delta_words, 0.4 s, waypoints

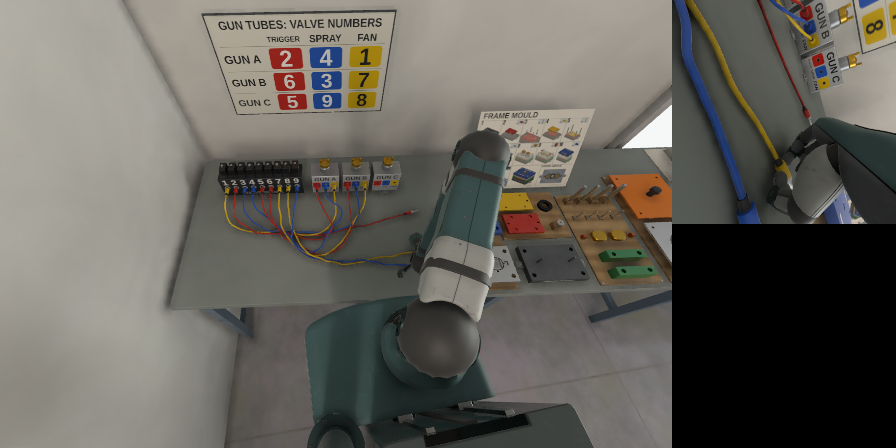R 311 949 454, 45 89 7, -16 0 99, 2, tips 18 34 106, 19 58 108, 6 44 66. Base. Head -10 59. Camera 948, 0 86 51, 100 0 0

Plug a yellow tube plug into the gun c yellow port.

R up 14 tipaway 0 close 2t500504498i501494497m500501497 B500500500
